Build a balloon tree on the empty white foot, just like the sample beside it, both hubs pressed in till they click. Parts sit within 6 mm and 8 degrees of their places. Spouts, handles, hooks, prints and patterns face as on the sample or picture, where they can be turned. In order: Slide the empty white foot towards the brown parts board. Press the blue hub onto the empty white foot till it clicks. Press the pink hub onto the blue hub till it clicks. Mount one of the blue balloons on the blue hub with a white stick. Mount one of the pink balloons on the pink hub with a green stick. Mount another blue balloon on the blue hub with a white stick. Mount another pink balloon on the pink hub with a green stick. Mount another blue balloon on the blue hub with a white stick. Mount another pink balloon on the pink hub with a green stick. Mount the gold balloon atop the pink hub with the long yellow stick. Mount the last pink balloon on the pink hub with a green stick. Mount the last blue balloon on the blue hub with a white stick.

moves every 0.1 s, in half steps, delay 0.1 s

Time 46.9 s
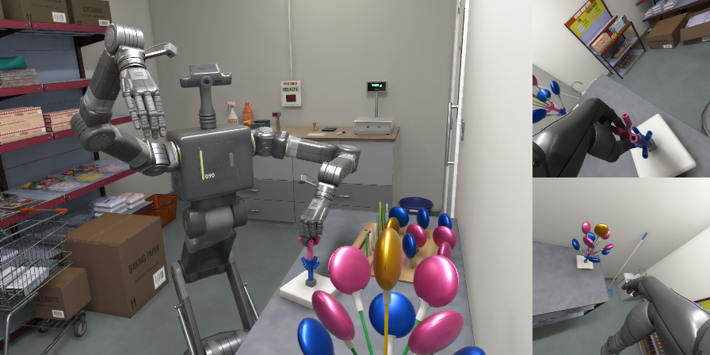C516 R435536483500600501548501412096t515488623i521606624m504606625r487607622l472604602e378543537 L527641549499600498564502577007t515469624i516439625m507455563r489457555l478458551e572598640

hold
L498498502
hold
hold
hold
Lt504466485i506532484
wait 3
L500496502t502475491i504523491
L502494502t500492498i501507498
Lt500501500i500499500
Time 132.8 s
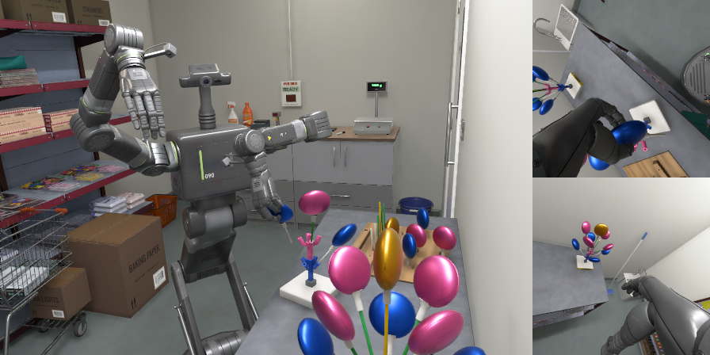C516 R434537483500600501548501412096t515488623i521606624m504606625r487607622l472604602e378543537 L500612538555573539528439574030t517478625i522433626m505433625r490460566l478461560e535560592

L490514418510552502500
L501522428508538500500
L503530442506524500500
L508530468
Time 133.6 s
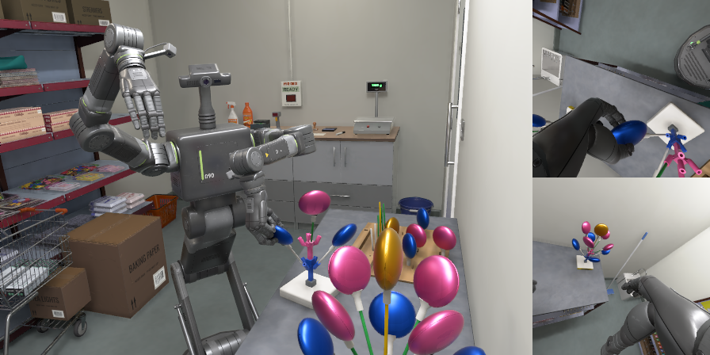C516 R435537483500600501548501412096t515488623i521606624m504606625r487607622l472604602e378542537 L500620521564572527548435559030t517478625i522433626m505433625r490460566l478461560e524568585

hold
hold
hold
hold
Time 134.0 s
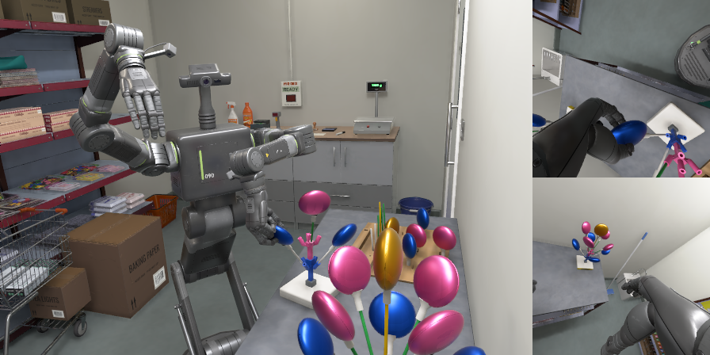C516 R434537483500600501548501412096t515488623i521606624m504606625r487607622l472604602e378542537 L500620521564572527548435559030t517478625i522433626m505433625r490460566l478461560e525568585

L504496506
hold
hold
hold
hold
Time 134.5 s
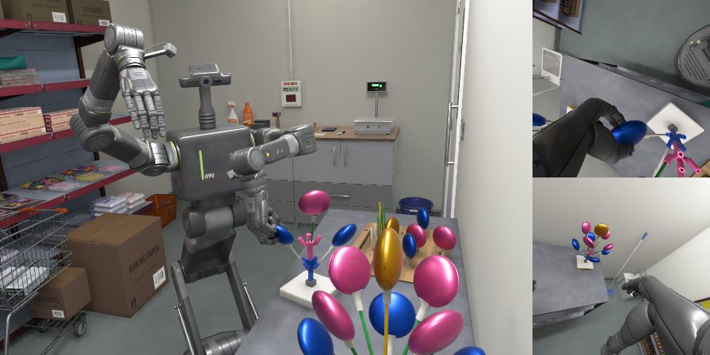C516 R434537483500600501548501412096t515488623i521606624m504606625r487607622l472604602e378542537 L501620521564572527548435559030t517478625i522433626m505433625r490460566l478461560e525568585

L502502506
L504506508
L506508510
L504506510
L504506508
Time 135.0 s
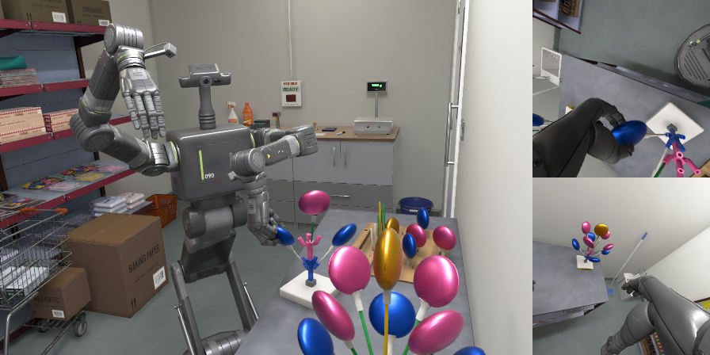C516 R434537483500600501548501412096t515488623i521606624m504606625r487607622l472604602e378542537 L501622522564572527548435559030t517478625i522433626m505433625r490460566l478461560e527568586

L504506508
L506506508
L506506508
L506508508502500502500
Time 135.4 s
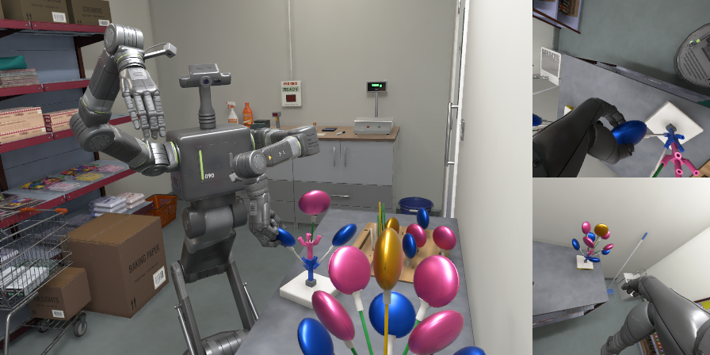C516 R434537483500600501548501412096t515488623i521606624m504606625r487607622l472604602e378542537 L502623523564572527548435559030t517478625i522433626m505433625r490460566l478461560e528569586

L506510510
L508510510
L508510510
L509510512
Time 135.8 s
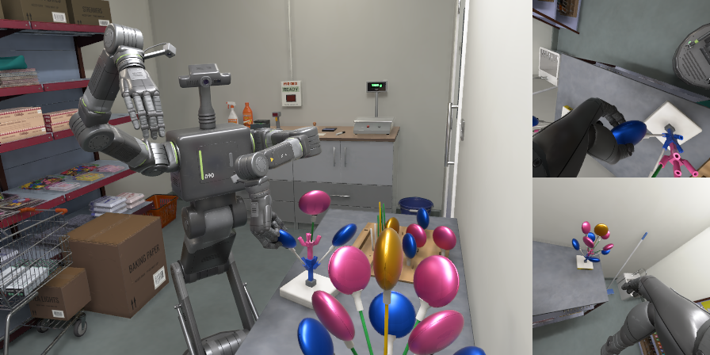C516 R434537483500600501548501412096t515488623i521606624m504606625r487607622l472604602e378542537 L503625524564572528549435558030t516478625i522433626m505433624r490460566l478461560e529570587

L509512512
L511512512
L508510510500500500500
L506508510
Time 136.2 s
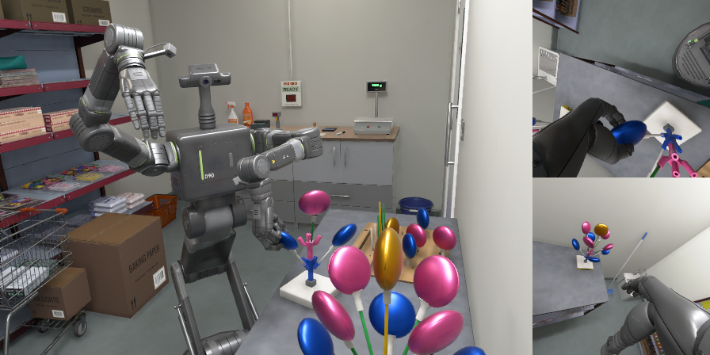C516 R434537483500600501548501412096t515488623i521606624m504606625r487607622l472604602e378542537 L504627525564572527549435558030t516478625i522433625m505433624r490460566l478461560e531571587

hold
L506506508
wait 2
L504500504t501491499i499498500m499498501
L502498504t500496499i500499500m500499500
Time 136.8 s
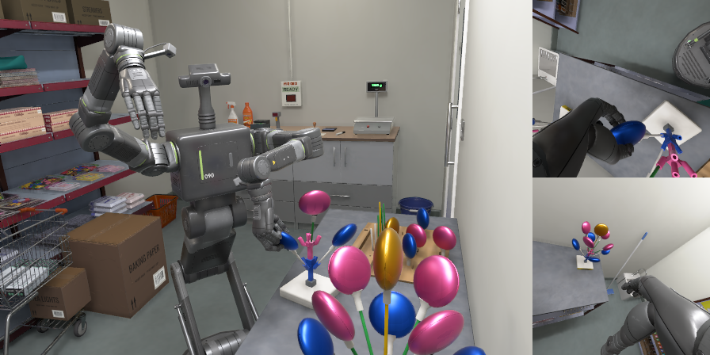C516 R434537483500600501548501412096t515488623i521606624m504606625r487607622l472604602e378542537 L504627525564572527549435558030t516478625i522433625m505433624r490460566l478461560e531571588

L502496504t500501500i500501500m500501500
L500496502t500503500i500501500m501501499
L492486498t500503500i500500499m500500499
L482474493t500502500i500498500m500498500
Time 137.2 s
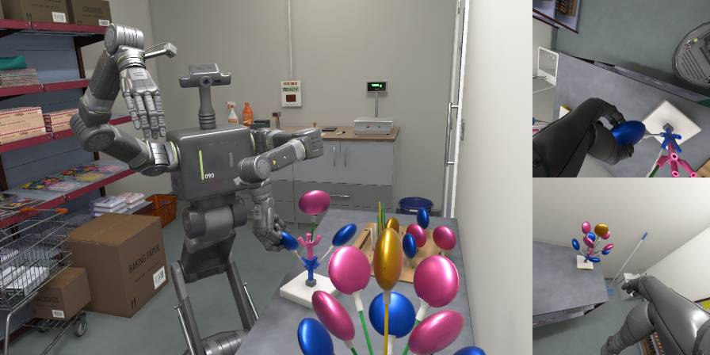C516 R435537483500600501548501412096t515488623i521606624m504606625r487607622l472604602e378542537 L504627525564572528549435558034t516480625i522431626m505431625r490460566l478461560e530571587

L470456493496502504500t500504500i500496500m500496500
L462448502492506508500t500507499i501490500m501490500
L460450536483512519500t500511499i501486500m501485501
L468456574475516527500t500510499i501487500m501486501e589484554
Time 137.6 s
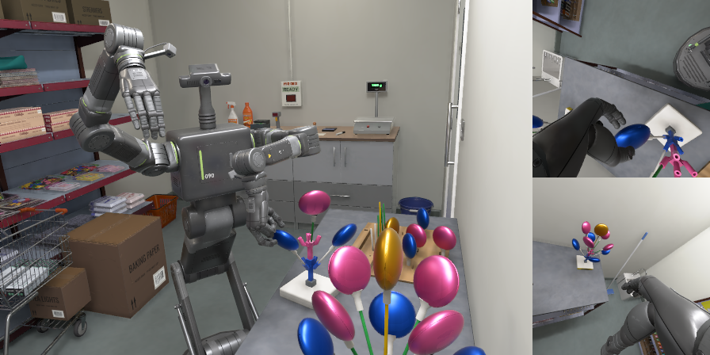C516 R434537483500600501548501412096t515488623i521606624m504606625r487607622l472604602e378542537 L498619524562575524552438559047t516486625i522424625m505424625r490460566l478461560e531567588

L491468607472516533500i501492500e622492582
L512478624472516533500t499503500
L538492624473516531500
L556500617475516529500
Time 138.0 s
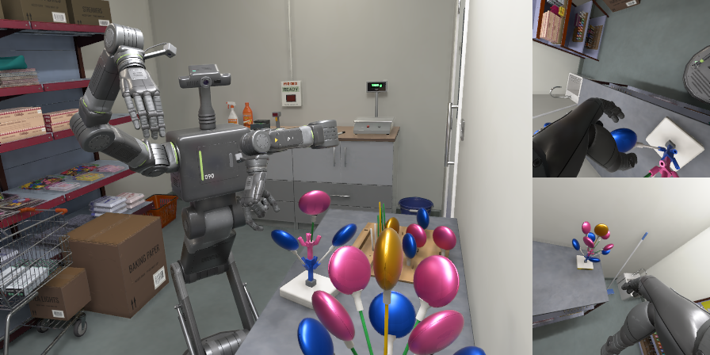C516 R435536484500600501548501412096t515488623i521606624m504606625r487607622l472604602e378543537 L496614543546589502569462561066t515494624i523413625m506413625r490460566l478461560e555568607

L575510604479514527500
L587514596479512523500t500499500
L598518583481512521500e569546679
L604518575483512519500
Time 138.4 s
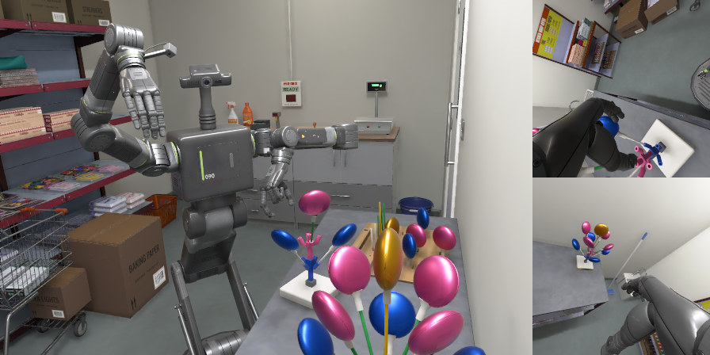C516 R435537483500600501548501412096t515488623i521606624m504606625r487607622l472604602e378543537 L509616561530594483580485558066t515494624i523413625m506412625r490460566l478461560e573578638

L611518563483512517500
L613522555485510517500
L616522544487508513500
L614522539490506508500
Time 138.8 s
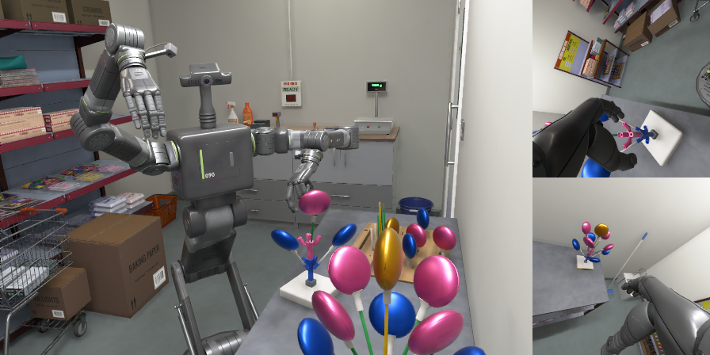C516 R435536484500600501548500412096t515488623i521606624m504606625r487607622l472604602e377542537 L528620572519594472584499554066t515494624i523413625m506412625r490460566l478461560e576583664

L616522532
L614524529
L613528527502502498500
L613532527
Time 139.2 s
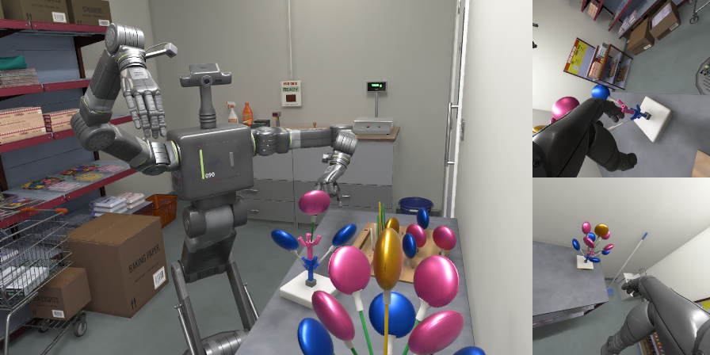C516 R435536484500600501548500412096t515488623i521606624m504606625r487607622l472604602e377542537 L553625579514593467586505551066t515494624i523413625m506412625r490460566l478461560e573584682

L611536527
L612540529502500498500
L606544531502500496500
L600548535504500496500
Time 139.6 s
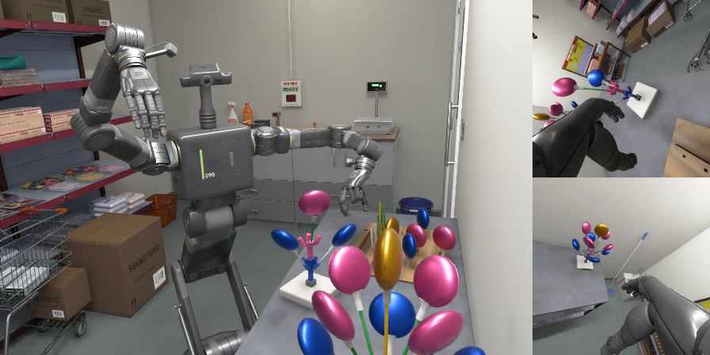C516 R435536484500600501548500412096t515488623i521606624m504606625r487607622l472604602e377542537 L575633584514594468586504551066t515494624i523413625m506412625r490460566l478461560e572586683

L592554540
L586556542
L570552541502502498500
L556546537
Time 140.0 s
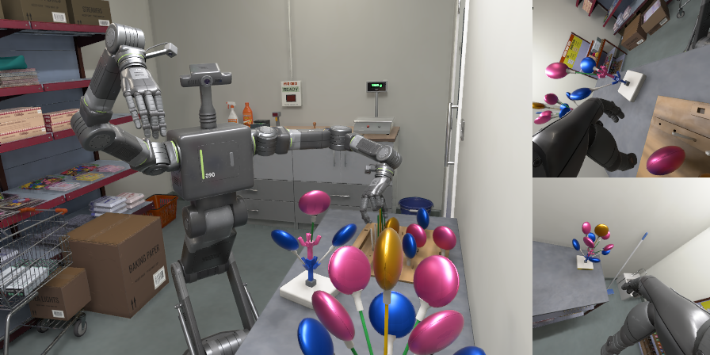C516 R435536484500600501548500412096t515488623i521606624m504606625r487607622l472604602e377542537 L593644592515594469586502551066t515494624i523413625m506412625r490460566l478461560e572588683

L533536526502500498500e502500496
L519526515
L506512506
L502504502500500498500
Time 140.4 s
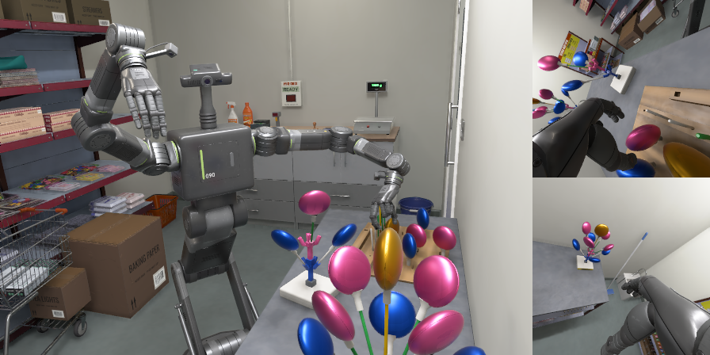C516 R435536484500600501548501412096t515488623i521606624m504606625r487607622l472604602e378543537 L600651597516594470586501551066t515494624i523413625m506412625r490460566l478461560e573588682

L498498500
hold
hold
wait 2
L496498498
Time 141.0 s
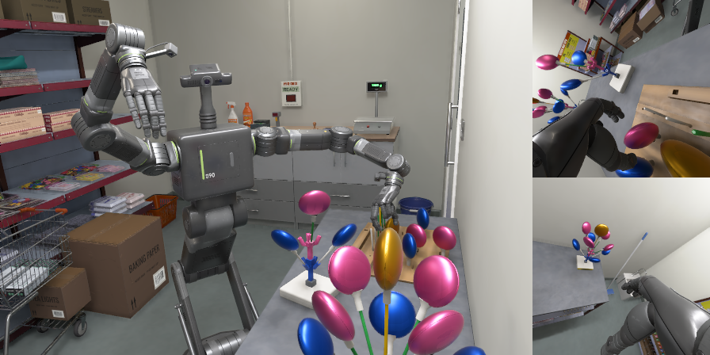C516 R435536484500600501548500412096t515488623i521606624m504606625r487607622l472604602e378543537 L600651597517594470586501550066t515494624i523413625m506412625r490460566l478461560e573588682

L494498498
hold
L496496500
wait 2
L498508498t500496500i500504500m500505500
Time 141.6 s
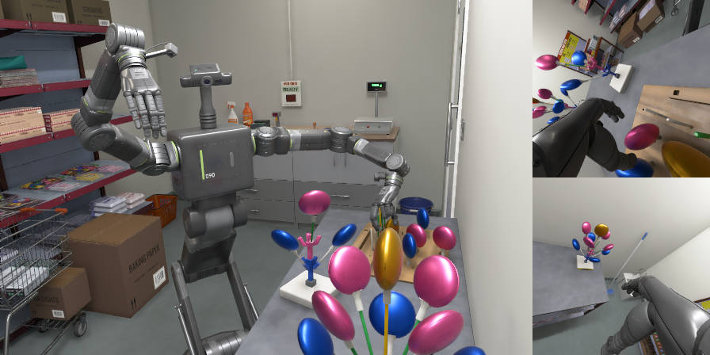C516 R435536484500600501548501412096t515488623i521606624m504606625r487607622l472604602e378543537 L600651596517594470586501550066t515494624i523413625m506412625r490460566l478461560e573588682

L500518498t500495500i500505500
L500534496i500505500m500505500
L502544494t500496500i500505500m500505500
L502546492t500496500
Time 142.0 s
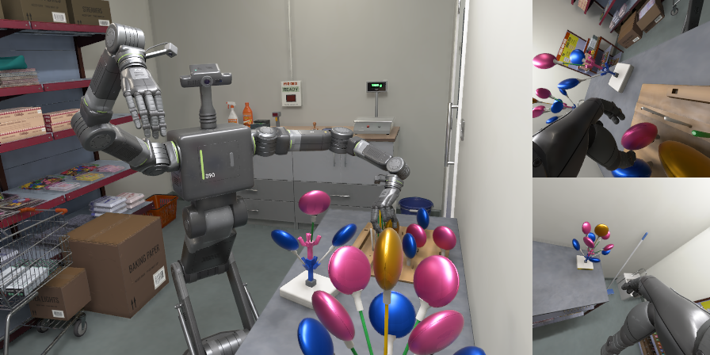C516 R435536484500600501548500412096t515488623i521606624m504606625r487607622l472604602e378543537 L600656596517594470586501550056t515489624i523418625m506418626r490460566l478461560e573590680

L502540494i500501500
L500526496t501489499i500506500m500506499r500500498l501500498
L500514498t500498500i500501500m500502500r500501500l501500500
L498504498t500502500m500499500r500500501
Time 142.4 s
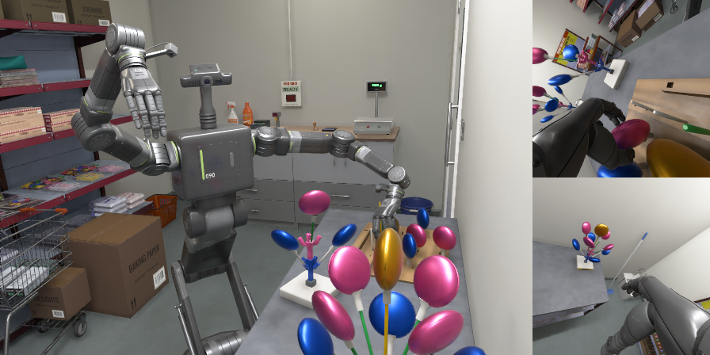C516 R435536484500600501548501412096t515488623i521606624m504606625r487607622l472604602e378543537 L601663595517594470586501550043t516481624i523423625m506424625r490460565l479461559e573593677

L498500500r500500501l500500501
hold
hold
Lt501491500i498507500m498507500
Lt501487500
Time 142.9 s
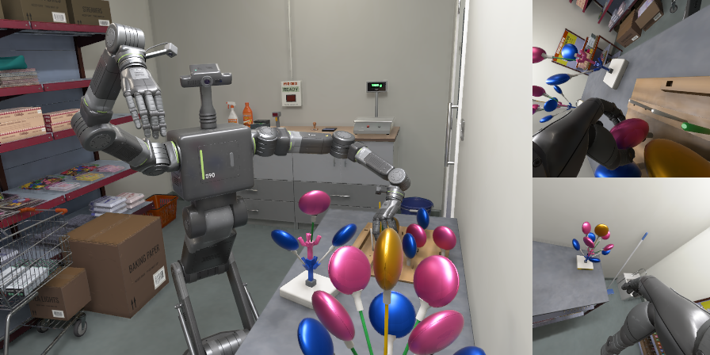C516 R435536484500600501548501412096t515488623i521606624m504606625r487607622l472604602e378543537 L601664594517594470586501550048t515485624i523422625m506422625r490460566l479461560e573593677

Lt501489500i498507500m499507500
Lt501493500i499506500m500505500
Lt501490499i499508499m500506499
Lt502486498i500509499m499508499
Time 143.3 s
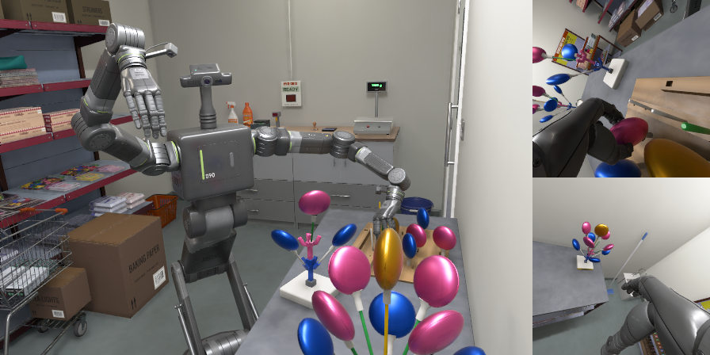C516 R435536484500600501548501412096t515488623i521606624m504606625r487607622l472604602e378543537 L601664594517594470586501550034t516477625i521428626m504429626r490460566l479461560e573593677

Lt502483497i500510498m499508498
Lt501483497i500511498m500508498
Lt501483497m501508497
Lt500484497
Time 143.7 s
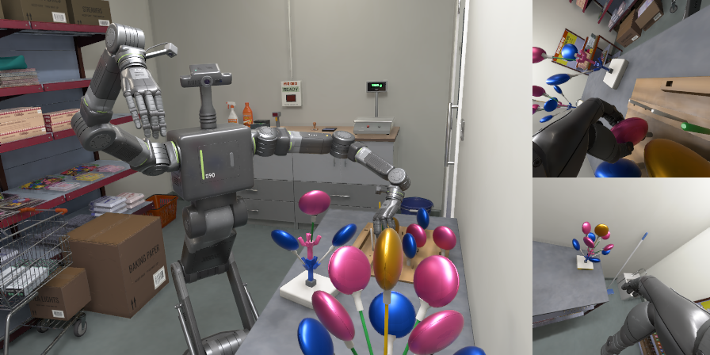C516 R435536484500600501548501412096t515488623i521606624m504606625r487607622l472604602e378543537 L601664594517594470586501550029t517475626i521430626m503432626r490460566l479461560e573593677

hold
hold
L498484500
L496464502
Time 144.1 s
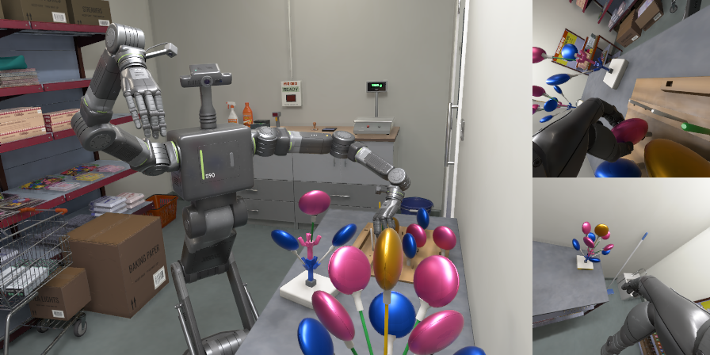C516 R435536484500600501548501412096t515488623i521606624m504606625r487607622l472604602e378543537 L601664594517594470586501550028t516475626i521431626m504432625r490460566l479461560e573593677

L492438510
L489418523498502500500
L486404541496506502500
L487398557494508502500
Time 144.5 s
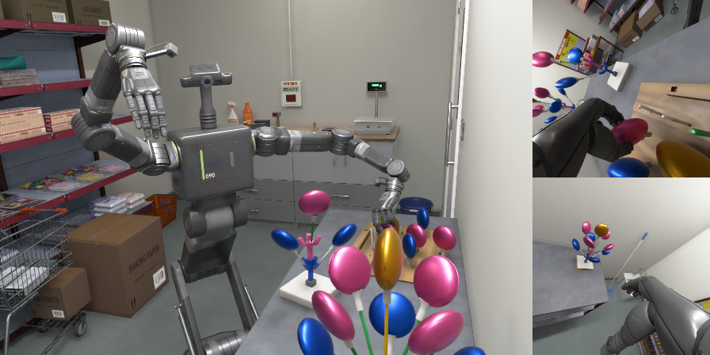C516 R435536484500600501548501412096t515488623i521606624m504606625r487607622l472604602e378543537 L599652597516594470587501550028t516475626i521431626m504432625r490460566l479461560e572588684

L488402573494510502500
L492408582496512502500
L492422592498512502500
L493432598500512500500
